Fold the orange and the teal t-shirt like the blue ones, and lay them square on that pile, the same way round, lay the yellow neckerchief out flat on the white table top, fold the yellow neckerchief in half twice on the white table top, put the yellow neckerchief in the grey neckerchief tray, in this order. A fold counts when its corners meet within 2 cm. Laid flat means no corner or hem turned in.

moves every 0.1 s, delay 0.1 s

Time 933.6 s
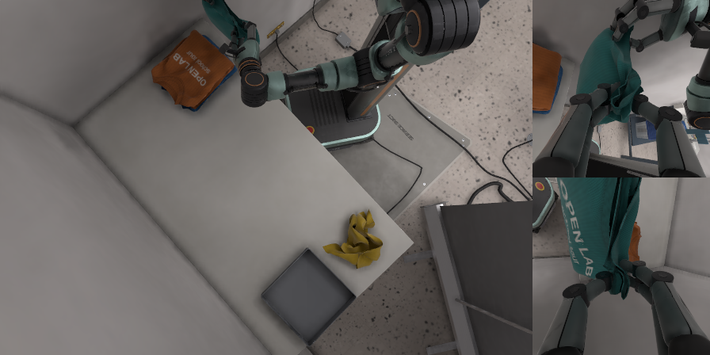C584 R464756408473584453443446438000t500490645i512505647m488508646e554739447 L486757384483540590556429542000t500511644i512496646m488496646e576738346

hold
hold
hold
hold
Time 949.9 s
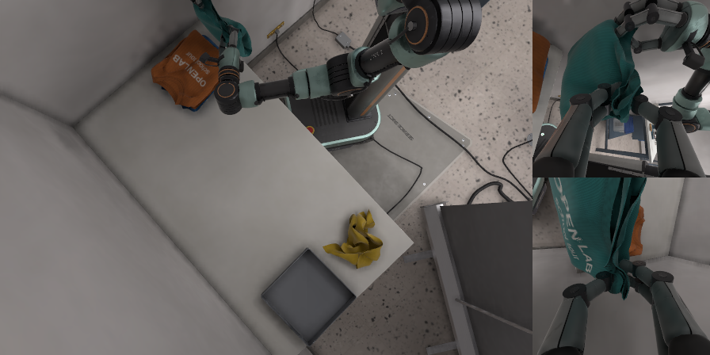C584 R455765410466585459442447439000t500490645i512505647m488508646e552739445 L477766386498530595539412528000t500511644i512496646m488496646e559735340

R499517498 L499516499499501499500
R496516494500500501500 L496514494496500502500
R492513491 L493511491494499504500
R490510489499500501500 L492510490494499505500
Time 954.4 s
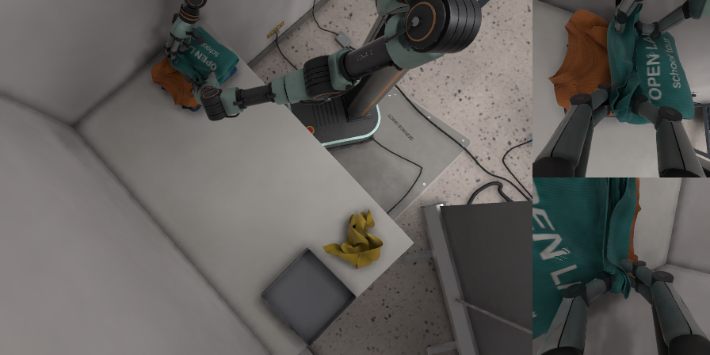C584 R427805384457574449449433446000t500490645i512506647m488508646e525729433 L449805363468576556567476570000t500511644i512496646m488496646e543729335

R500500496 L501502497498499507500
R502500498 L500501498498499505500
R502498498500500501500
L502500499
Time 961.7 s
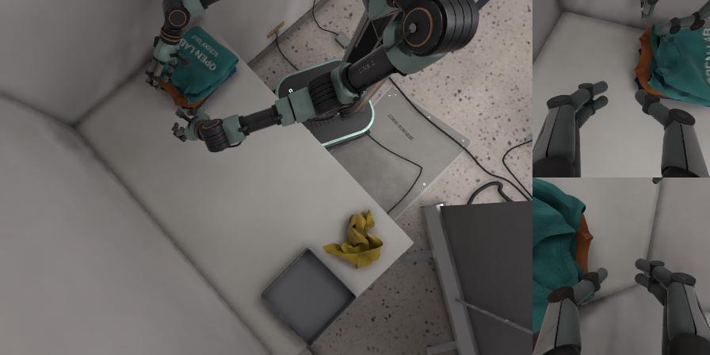C584 R418791354465573442459432439038t500472645i512527647m488527647e512730420 L439793323447577536556500583038t500528646i512473646m488474647e546731325

R504499499 B539493578
B538493576
B535494570
B533497562
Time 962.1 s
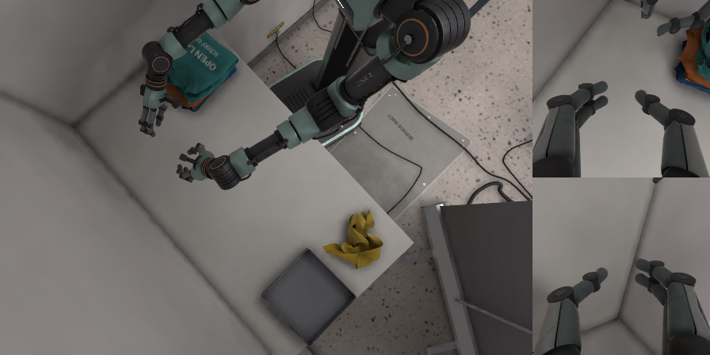C584 R415792317478574436473432432038t500472645i512527647m488527647e493730403 L442793291441577524537499593038t500528646i512473646m488474647e547731317

B532499547
B521498533
B508496520
L497502497
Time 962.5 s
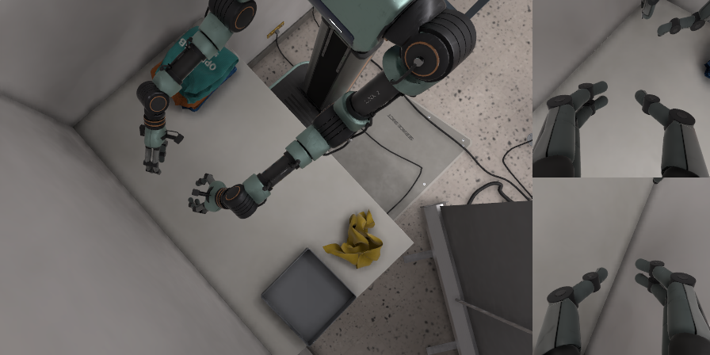C584 R419791292487573433484432429038t500472645i512527647m488527647e481731388 L449793270437576515523500597038t500528646i512473646m488473647e547731311

hold
L505502491
hold
hold
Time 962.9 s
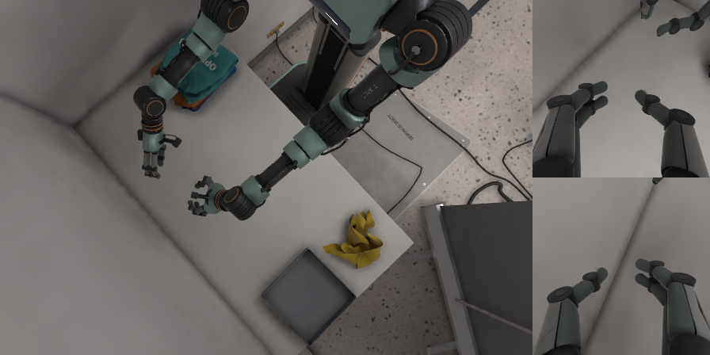C584 R419792288489574433485432428038t500472645i512527647m488527647e478729385 L449794267437577514521499598038t500528646i512473646m488473647e546730309

R498499505
hold
hold
hold
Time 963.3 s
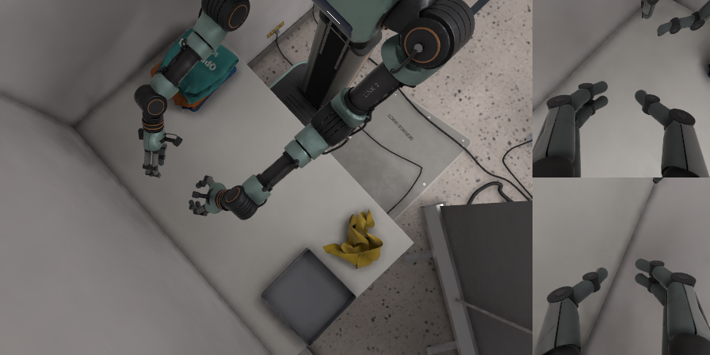C584 R419791290489573433485432428038t500472645i512527647m488527647e478729385 L450793268437577514521500598038t500528646i512473646m488473647e546730309

L502499500
Rt500502500i500497500m500498500
R502498504t500505500i500495500m500495500
R502498507502499501500i500495500
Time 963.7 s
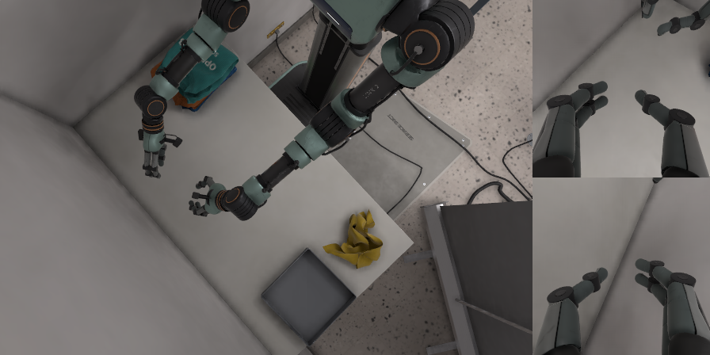C584 R419791289489573433485432428037t500473645i512527647m488527647e478729385 L450794268437577514521499598038t500528646i512473646m488473647e546730309

R503497512504497501500t500506499i500496499m500496499
R505495517506496502500t500501500i500498500m500499500
R509495525508495503500m500499500
R511494530510494503500
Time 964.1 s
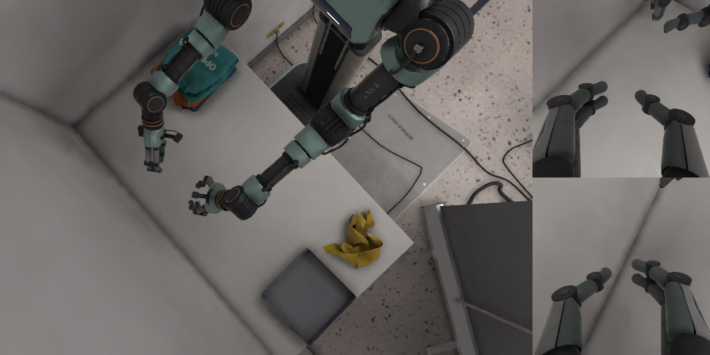C584 R420791293490577436488436424027t500478645i512522646m488522646e480731387 L449794268437577514521500598038t500528646i512473646m488473647e546730309

R512494533512492503500
R511495533512492504500
R512496534513492504500
R512497533513492504500
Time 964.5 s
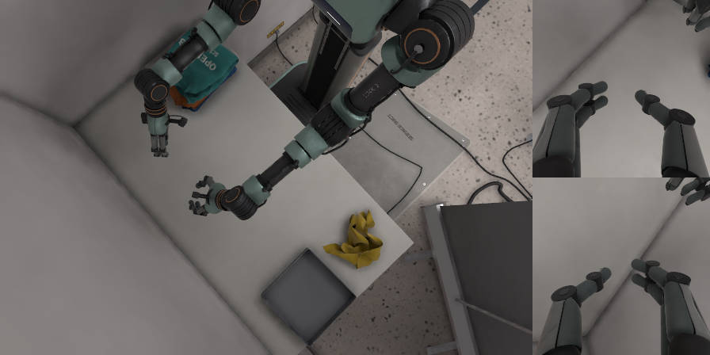C584 R424789306492585448499448415028t500477645i512522647m488522646e486734393 L450793268437577514521500598038t500528646i512473646m488473647e546730309

R513497532513491504500 L501499500
R513498532513491503500
R513498531513492502500
R513499531512492501500
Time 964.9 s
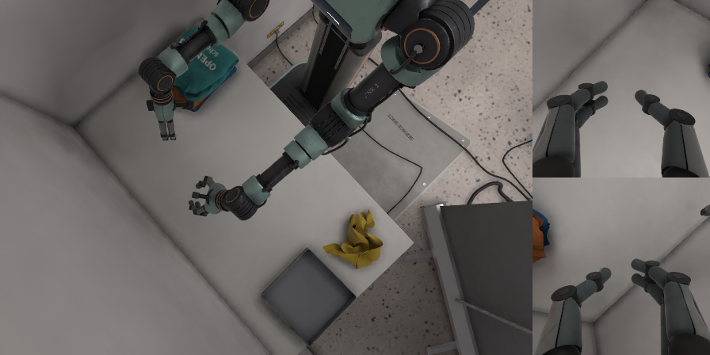C584 R429788320492593463513464408028t500477645i512522647m488522646e492736397 L450794268437577514521500598038t500528646i512473646m488473647e546730309

R514501531511492499500
R514502532511491496500
R513504532511491495500
R513506532512491494500
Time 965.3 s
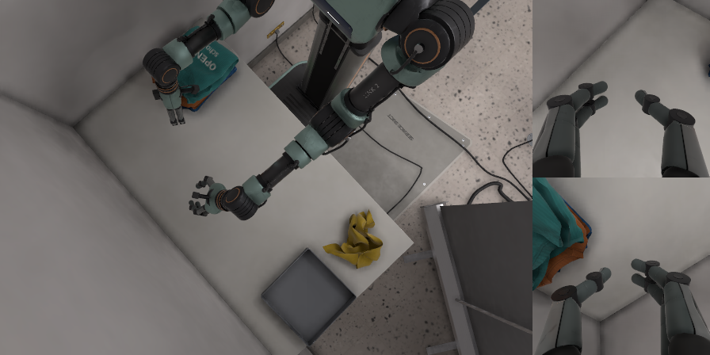C584 R434789333496597478524479405028t500477645i512522647m488522646e495737400 L450794268437577514521500598038t500528646i512473646m488473647e546730309

R514509531512491494500
R515509530511491494500
R514509526510492495500
R511508520508494496500
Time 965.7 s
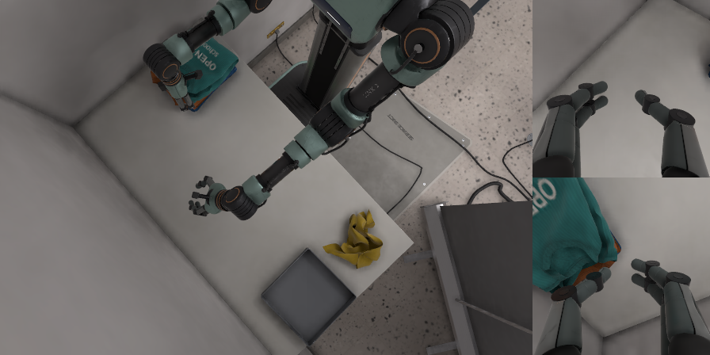C584 R440792346506600494535492407028t500477645i512522647m488522646e496738404 L450794268437577514521500598038t500528646i512473646m488473647e546730309

R508507515506496497500
R505504509504497499500
R502501505
hold
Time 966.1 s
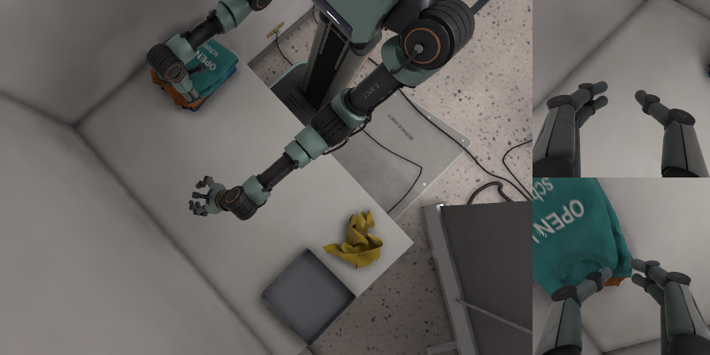C584 R443795353510599503541499409028t500477645i512522647m488522646e496738405 L450794268437577514521500598038t500528646i512473646m488473647e546730309

R501499501
hold
Rt500502500i500498500m500498500
R500500499
R500501498t500511497i500492498m500492498
R499503495499501500500t500501500i500499500m500499500
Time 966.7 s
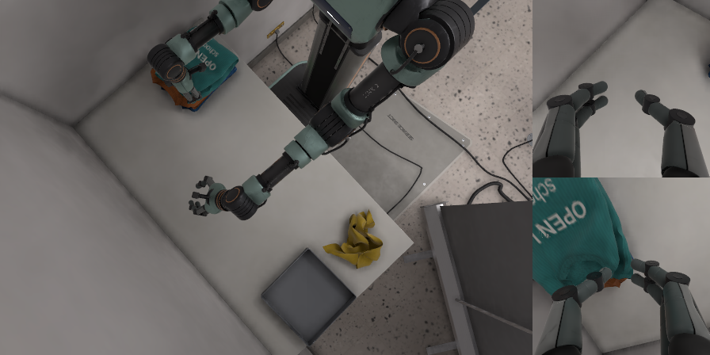C584 R444796353510599504542499409025t500478645i512521647m488521646e497738405 L450794268437577514521500598038t500528646i512473646m488473647e546730309

R498505493t500510497i500492498m500492498
R497507492499501500500t500497501i500501501m500501501
R498507492498501500500t500498501
R498508492
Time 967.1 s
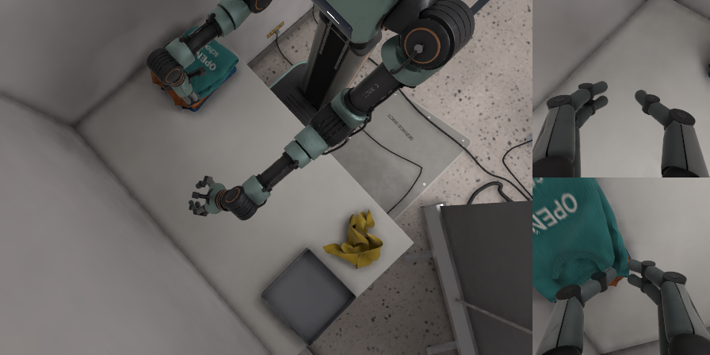C584 R443798350511599503540498409013t500486644i512515645m488515645e495738403 L450794268437577514521500598038t500528646i512473646m488473647e546730309

R498508493498501500500
R499509494498502500500
R500510496498502500500
R500511499
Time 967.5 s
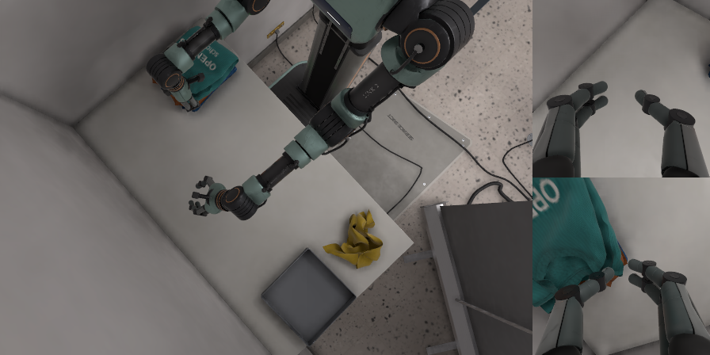C584 R442802347511599500539496408019t500481645i512518647m488518646e493738402 L450794268437577514521500598038t500528646i512473646m488473647e546730309

R500511500
R500511501
R501511501
R501509501
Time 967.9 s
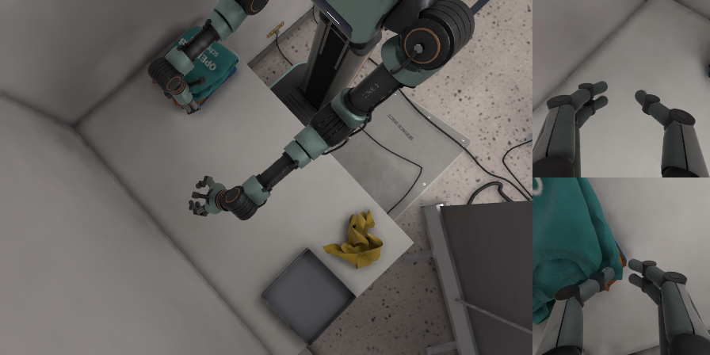C584 R441807347511599499538495408019t500481645i512518647m488518646e492737401 L450794268437577514521500598038t500528646i512473646m488473647e546730309

R501506500
hold
hold
R501499501
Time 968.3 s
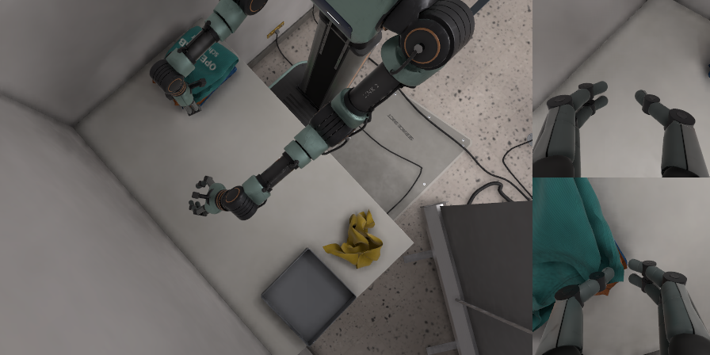C584 R441810346511599499538495408019t500481645i512518647m488518646e492737401 L450794268437577514521500598038t500528646i512473646m488473647e546730309

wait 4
R500499501
hold
hold
hold
R501501501503500501500t500504500i500495500m500495500
R500503502506500503500
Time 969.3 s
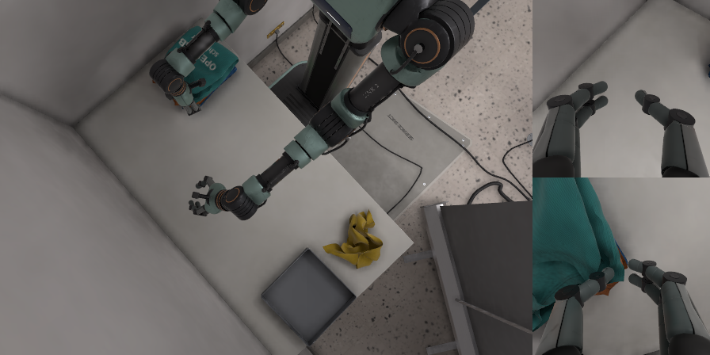C584 R441810347511599500538495408019t500481645i512518647m488518646e492737401 L450794268437577514521500598038t500528646i512473646m488473647e546730309

R500503501508500503500t500504500i500495500
R501502501508500503500t500504500i500495500m500495500
Rt500504500i500495500m500495500
R501499501t500504500i500495500
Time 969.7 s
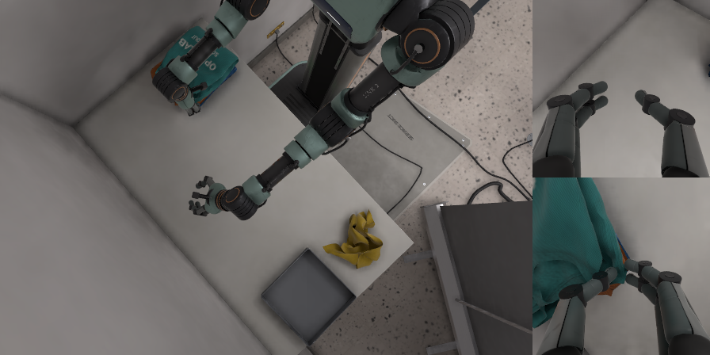C584 R441811347507599510538507408009t500486645i512512647m488512647e492736397 L450794268437577514521500598038t500528646i512473646m488473647e546730309

R500499501500500501500t500504500i500495500m500495500
Rt500504500i500495500m500495500
R501499501t500504500i500495500m500495500
Rt500504500i500494500m500495500
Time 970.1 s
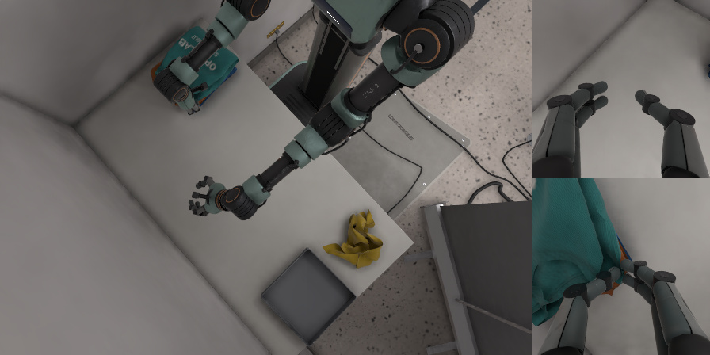C584 R441811347506599510538507408000t500491645i512506647m488507647e492736397 L450793268437577514521500598038t500528646i512473646m488473647e546730309

Rt500505500i500494500m500494500
hold
Rt500506497i500494497m500494497
Rt500519490i500484492m500485492
Rt500528483i500476487m500477487
Rt500531480i500474485m500475485
Rm500475486
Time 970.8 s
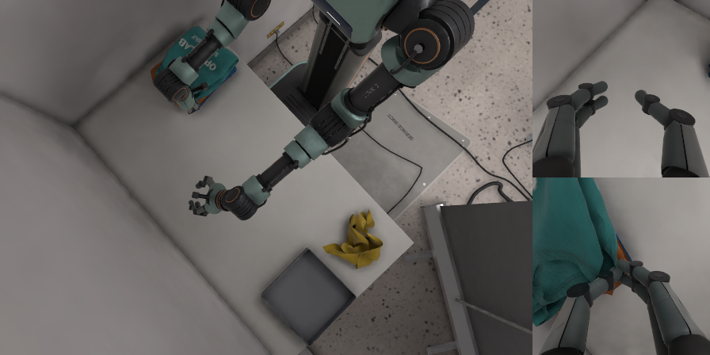C584 R441811347506599510538507408000t500493646i512501647m488504647e492736397 L450794268437577514521500598038t500528646i512473646m488473647e546730309

Rt500530481
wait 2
R501498500
R501497499
R502496498
R502495497499500500500
R503496496495498499500
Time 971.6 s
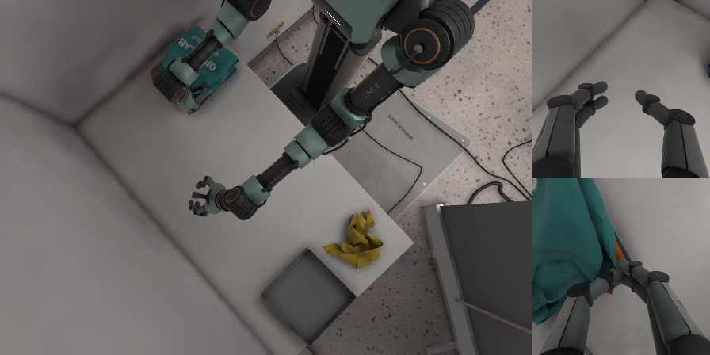C584 R441810347506599510538507408000t500493646i512501647m488504647e493736396 L450794268437577514521500598038t500528646i512473646m488473647e546730309

R503498496491497498500
R503500496489496498500
R503501496488496498500
R502501497490497499500
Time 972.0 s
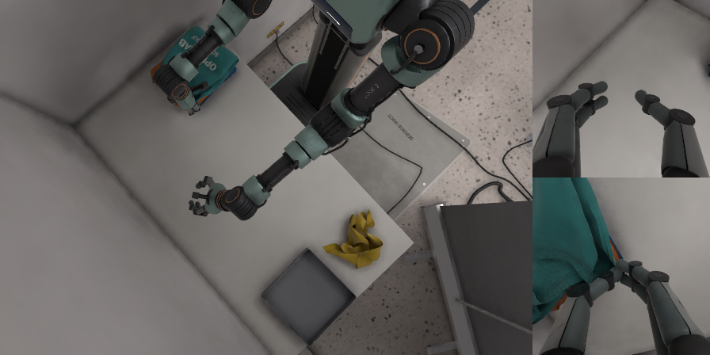C584 R442810344508600500541497409000t500493646i512501647m488504647e494737399 L450794268437577514521500598038t500528646i512473646m488473647e546730309

R502500499493498499500
R501500499i500477486
hold
hold
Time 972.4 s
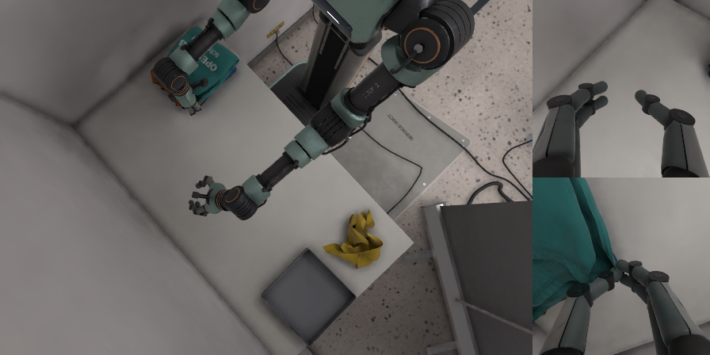C584 R443810343510599490544487411000t500493646i512501647m488504647e494738403 L450794268437577514521500598038t500528646i512473646m488473647e546730309

hold
hold
R501499501
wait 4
R501499500t500529481m500476486
R502500499t500520488i500486491m500485491
R502500498t500501496i500505497m500502497
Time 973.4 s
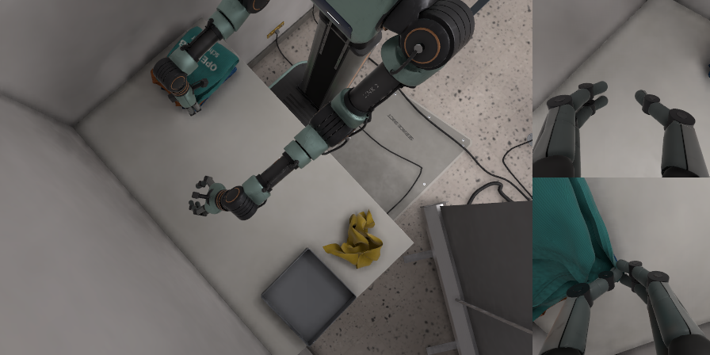C584 R443810343510599491544487411000t500493646i512501647m488504647e494738403 L450794268437577514521500598038t500528646i512473646m488473647e546730309

R502500497t500488499i500517499m500514499
R502500497t500485500i500519500m500516500
R502500498t500484502i500518501m500517501
R502499499t500493501i500508501m500508501
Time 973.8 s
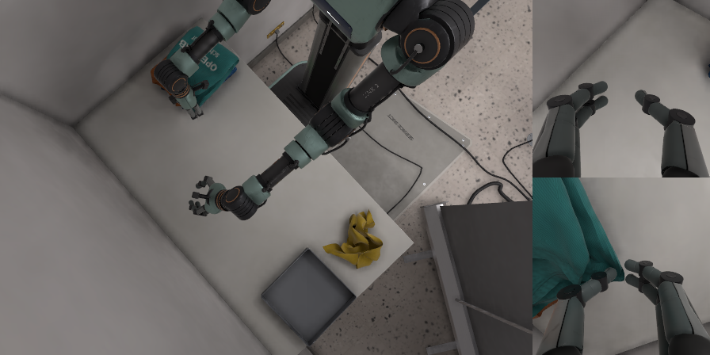C584 R443811342510599490544487411017t500482645i512516646m488516646e494738402 L450794268437577514521500598038t500528646i512473646m488473647e546730309

R502499499m500502500
Rt500501500i500499500m500499500
Ri500499500
R501498500t500501500
R501496500
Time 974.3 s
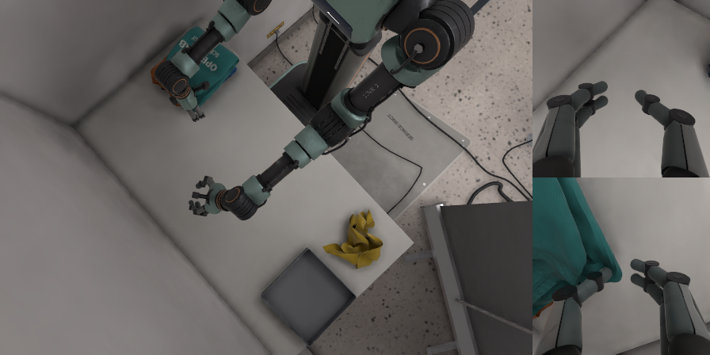C584 R444811341510599490544487411026t500478645i512521646m488521646e494738401 L450794268437577514521500598038t500528646i512473646m488473647e546730309

R501494501
R501492501
R501490501
R501489501
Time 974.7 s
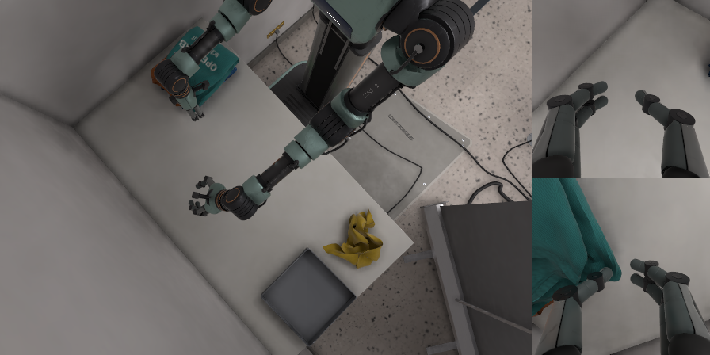C584 R444809341510599490544487411025t500479645i512520646m488521646e495738401 L450794268437577514521500598038t500528646i512473646m488473647e546730309

R500487501
R501487501
R500490500
hold
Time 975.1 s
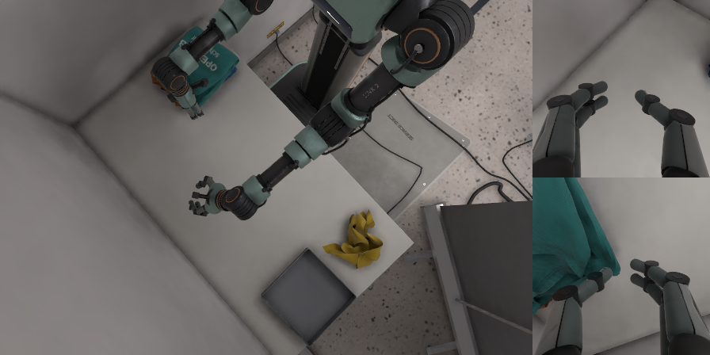C584 R444804341510599490544487411025t500479645i512520646m488520646e496738402 L450794268437577514521500598038t500528646i512473646m488473647e546730309

hold
hold
R499497502
R498494503501500500500
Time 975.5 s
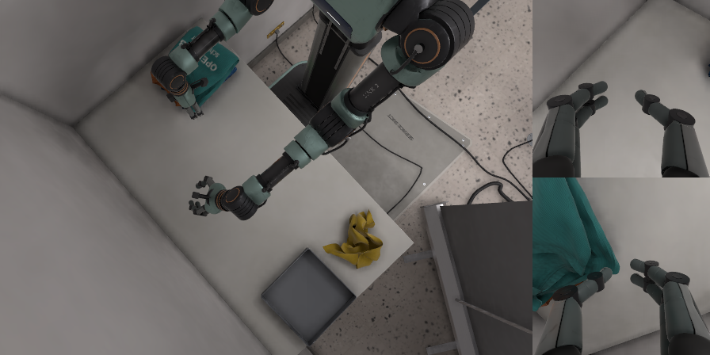C584 R444803341510599490544487411025t500479645i512520646m488521646e496738401 L450794268437577514521500598038t500528646i512473646m488473647e546730309

R495489506502499501500
R492485508504499501500
R487482513505499502500
R482480516506498502500
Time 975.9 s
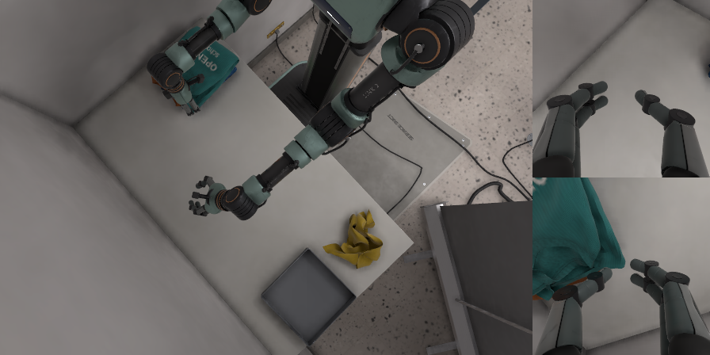C584 R441799343509599494545491411025t500479645i512520646m488520646e494738401 L450794268437577514521500598038t500528646i512473646m488473647e546730309

R479482520506498502500
R478486522506498502500
R479492524505498504500
R477495525504497506500
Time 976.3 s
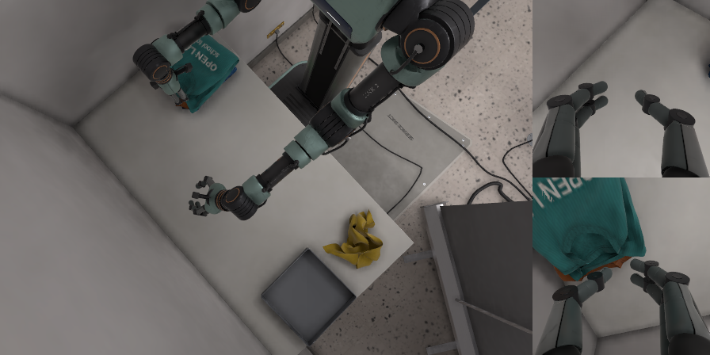C584 R432792352506600503548500412025t500479645i512520646m488520646e489737403 L450794268437577514521500598038t500528646i512473646m488473647e546730309

R477498525504497506500
R478498525504497506500
R478499525503497507500
R478499525502497507500
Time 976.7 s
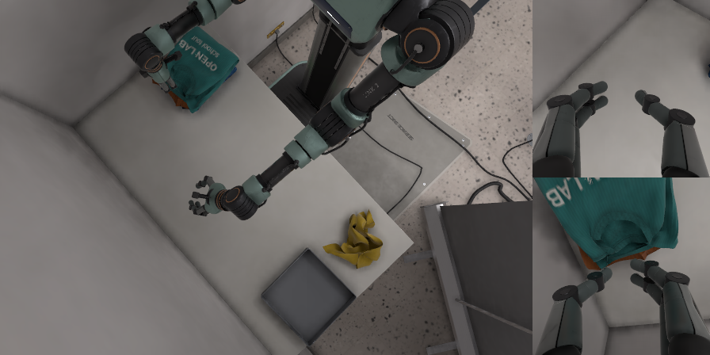C584 R422792362497600508551509414025t500479645i512520646m488520646e484738409 L450794268437577514521500598038t500528646i512473646m488473647e546730309

R482499522502498505500
R485498518502498504500
R491499512
R495499507501499502500
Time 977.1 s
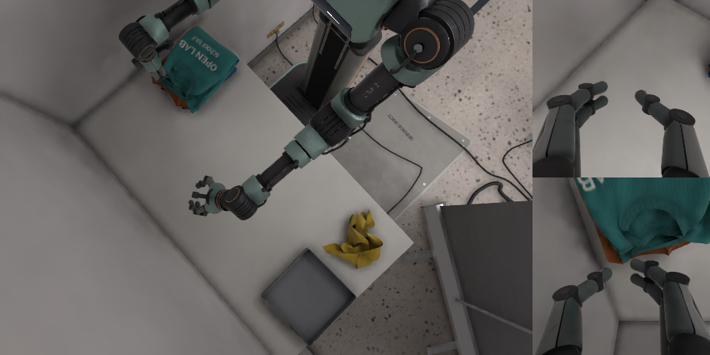C584 R414792370490599510553514417025t500479645i512520646m488520646e480737417 L450794268437577514521500598038t500528646i512473646m488473647e546730309

hold
R500499501500500501500
hold
hold
R501501500500500499500
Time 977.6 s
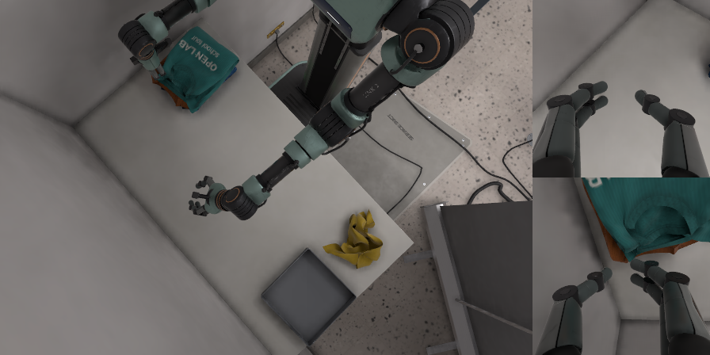C584 R413792371488599511553515417025t500479645i512520646m488520646e480737418 L450794268437577514521500598038t500528646i512473646m488473647e546730309

R501503499499499499500t500504499i500497499m500497499
R499507497499498498500t500501500i500499500m500499500
R499510496499497497500t500505498i500497499m500497499
R498512496499496496500t500499500i500501500m500501500
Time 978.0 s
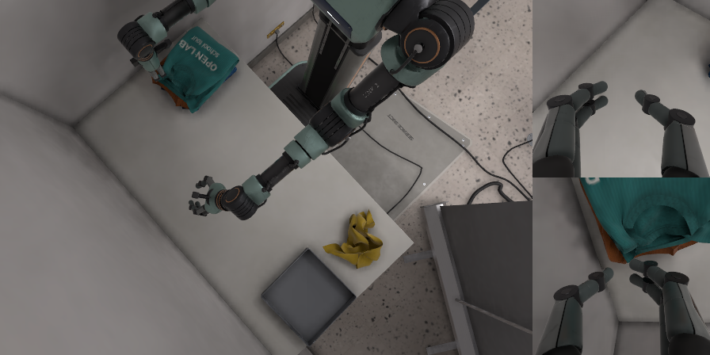C584 R413794371491599510555514418021t500481645i512519646m488519646e479737418 L450793268437577514521500598038t500528646i512473646m488473647e546730309

R498513496498496496500i500500501m500500501
R499513497498496495500t500498501
R499513497498496495500
R499513498498495495500
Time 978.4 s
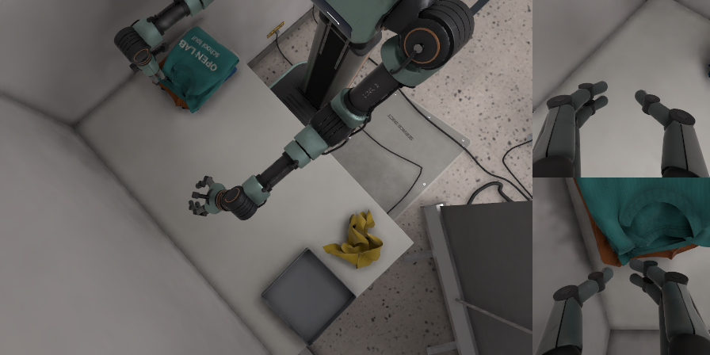C584 R412800369497600507560508421022t500480645i512519647m488519647e476736416 L450794268437577514521500598038t500528646i512473646m488473647e546730309

R500513499498495496500
R500513500498497497500
R502513501
R503513502
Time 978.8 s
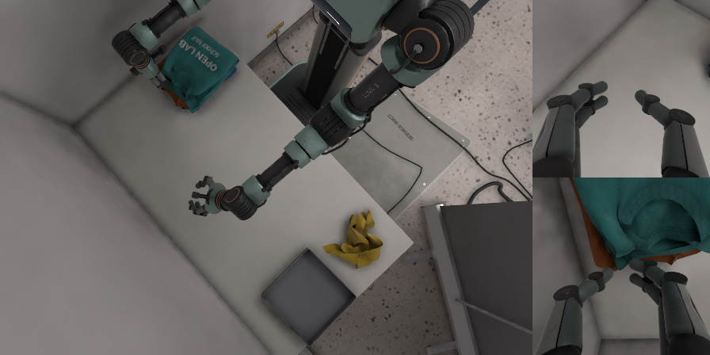C584 R412806368502600505565502424022t500480645i512519647m488519647e473735414 L450794268437577514521500598038t500528646i512473646m488473647e546730309

R504513502500499500500
R503509503
R502505502500500500500
R502502502
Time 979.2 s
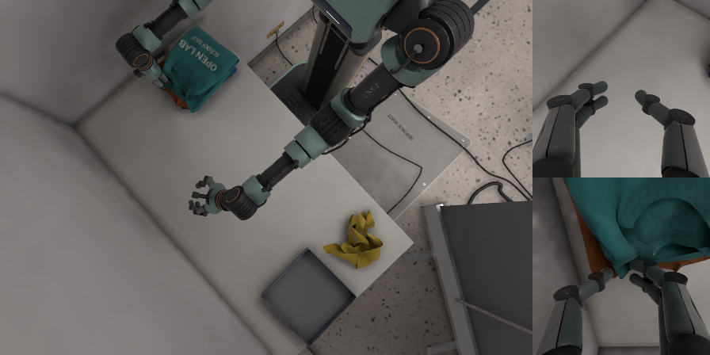C584 R412811369502600505566502424022t500480645i512519647m488519647e473735414 L450794268437577514521500598038t500528646i512473646m488473647e546730309

hold
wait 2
R501500501t500504501i500494500m500494500
R501501501
R501501502t500505500i500494500m500494500
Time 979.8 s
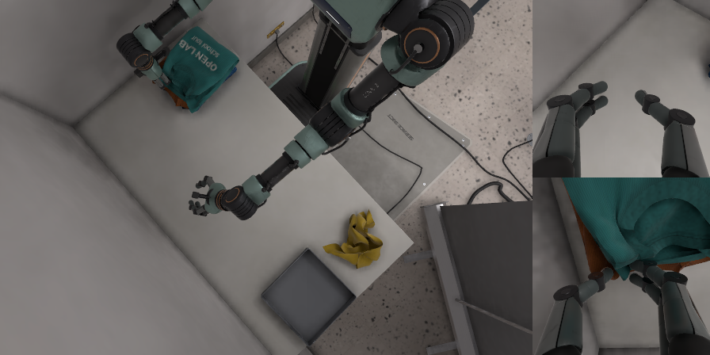C584 R413811369502600505565502424021t500480645i512518647m488518647e473735414 L450794268437577514521500598038t500528646i512473646m488473647e546730309

R501501502t500506500i500494500m500494500
Rt500506500i500494500m500494500
Rt500506500i500494500m500494500
Rt500506499i500494499m500494499
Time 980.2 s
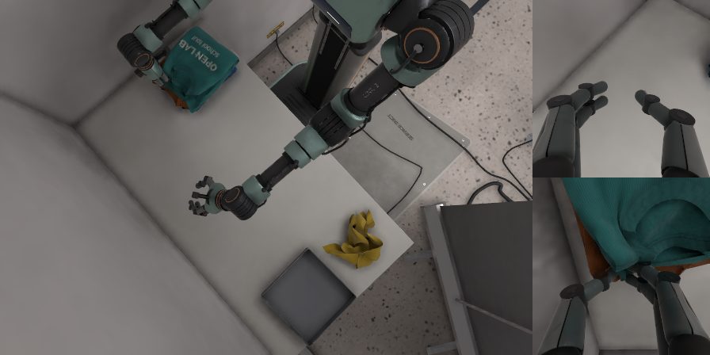C584 R413812370502600505565502424007t500487646i512511647m488511647e473735414 L450794268437577514521500598038t500528646i512473646m488473647e546730309

Rt500506499i500494499m500494499
Rt500506500i500494500m500494500
Rm500495500
Rt500502499i500494499m500494499
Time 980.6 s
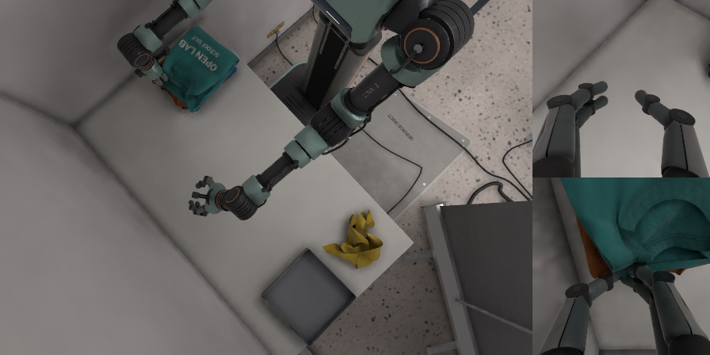C584 R413812370502600505565502424000t500492646i512506647m488506647e473735414 L450794268437577514521500598038t500528646i512473646m488473647e546730309

Rt500514494i500488495m500489495
Rt500525486i500480489m500481490
Rt500532480i500474485m500476486
Rt500531480
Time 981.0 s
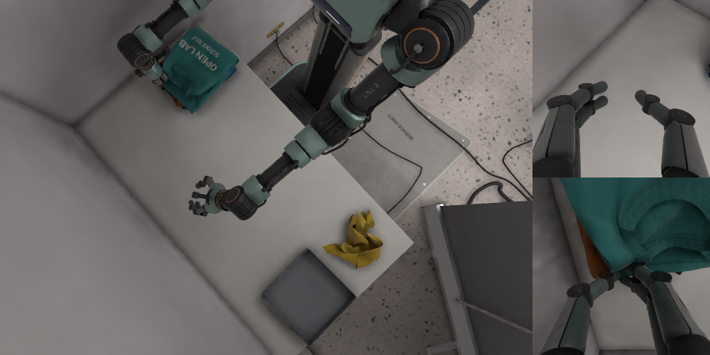C584 R413812370502600505565502424000t500493647i512505648m488503647e473735414 L450794268437577514521500598038t500528646i512473646m488473647e546730309

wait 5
R500498501
R499497502
R498496503
R498496504
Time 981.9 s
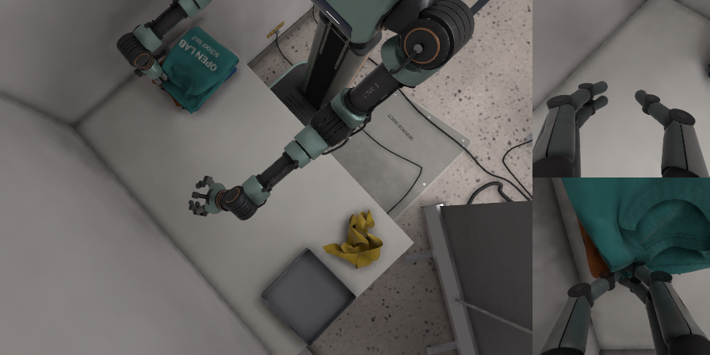C584 R412812370502600505565502424000t500493646i512505648m488501646e473735415 L450794268437577514521500598038t500528646i512473646m488473647e546730309

R497497504500500501500
R497498504501501502500
R497499505502501503500
R497499505502501503500
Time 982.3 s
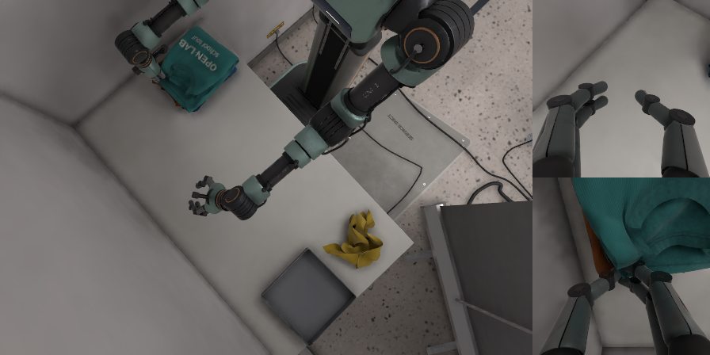C584 R411811371501600505565503424000t500493646i512505648m488501646e472735416 L450794268437577514521500598038t500528646i512473646m488473647e546730309

R497500504502501504500
R497500504502502504500
R498500503502501503500
R499500502501501502500
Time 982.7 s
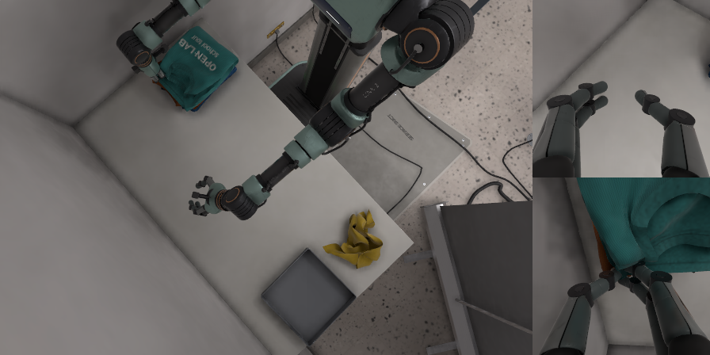C584 R409811373496600508563509423000t500493646i512505648m488501646e473735416 L450794268437577514521500598038t500528646i512473646m488473647e546730309

R500500501
hold
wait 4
R500499501t500527483i500478487m500482489
R500500501t500512492i500492494m500496496
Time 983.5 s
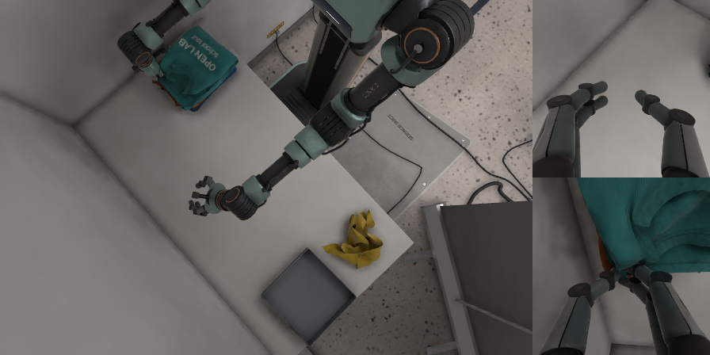C584 R409812374495599509562510422000t500493646i512505648m488501646e473735416 L450794268437577514521500598038t500528646i512473646m488473647e546730309

R500500502t500493498i500508498m500512499
R500500502t500486499i500513499m500517500
Rt500484500i500514500m500519501
R500499501t500489501m500513501
